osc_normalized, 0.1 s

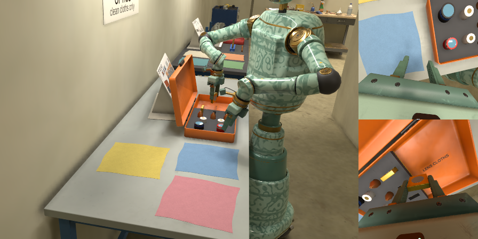R 294 -130 104, 0 0 -100, -70 -72 0, 50. L 374 295 125, 23 -25 -94, -73 -68 0, 48. Base. Camera 902 1540 726, -22 -89 -40, -97 22 5

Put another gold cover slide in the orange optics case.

[0.023, 0.092, 0.001, -0.004, 0.001, 0.109, 0.28, 0.000, 0.000, 0.000, 0.000, 0.000, 0.000, 0.13, 0.000, 0.000, 0.000]
